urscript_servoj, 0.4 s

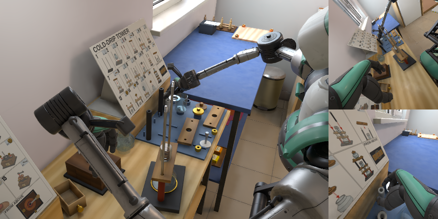R joints 89 57 -112 83 32 -57 149, 630 -429 849, 56 10 -82, 18 -98 0, 20, tips 15 22 124, 15 72 125, 6 43 74, -10 40 66, -21 39 59. L joints 71 60 -38 87 106 -97 -50, 490 298 1100, 0 0 -100, -21 98 0, 66, tips 15 -6 124, 24 -86 125, 6 -87 126, -10 -40 66, -21 -39 60. Torso joints 270. Base. Camera 186 704 1565, 31 -78 -55, -92 -40 4
servoj([1.5505, 0.9945, -1.9626, 1.4429, 0.5612, -0.9886, 2.6058]) # right
rq_move(201) # right
set_thumb([0.015, 0.022, 0.124]) # right
set_index([0.015, 0.072, 0.125]) # right
set_middle([0.006, 0.043, 0.074]) # right
set_ring([-0.010, 0.040, 0.066]) # right
set_little([-0.021, 0.039, 0.059]) # right
servoj([1.2472, 1.0415, -0.6718, 1.5154, 1.8535, -1.6961, -0.8713]) # left
rq_move(81) # left
set_thumb([0.015, -0.006, 0.124]) # left
set_index([0.024, -0.086, 0.125]) # left
set_middle([0.006, -0.087, 0.126]) # left
set_ring([-0.010, -0.040, 0.066]) # left
set_little([-0.021, -0.039, 0.060]) # left
set_torso([0.270])
set_base([0.000, 0.000, 0.0000])

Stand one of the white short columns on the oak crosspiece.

servoj([1.5476, 0.9926, -1.9617, 1.4402, 0.5601, -0.9880, 2.6072]) # right
rq_move(207) # right
set_thumb([0.015, 0.024, 0.124]) # right
set_index([0.015, 0.070, 0.125]) # right
set_index([0.024, -0.087, 0.125]) # left
set_base([0.000, 0.000, -0.0001])
